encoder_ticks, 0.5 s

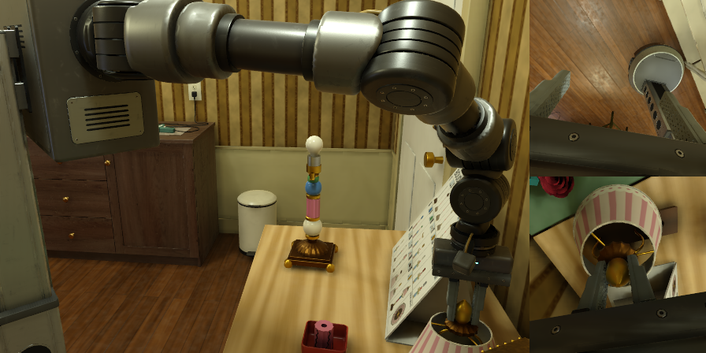R joints 88 63 -123 78 -55 6 72, 463 -580 918, 0 0 -100, -58 82 0, 25. L joints 1 133 2 127 -63 35 136, 333 476 1273, 0 0 -100, 0 -100 0, 110. Torso joints 870. Base. Camera -174 -912 1364, 56 77 -31, 81 -59 -1
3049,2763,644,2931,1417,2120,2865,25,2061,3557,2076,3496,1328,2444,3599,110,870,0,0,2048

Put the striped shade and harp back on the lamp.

3081,2778,651,2955,1382,2114,2866,0,2062,3556,2075,3496,1327,2443,3598,110,871,0,0,2048
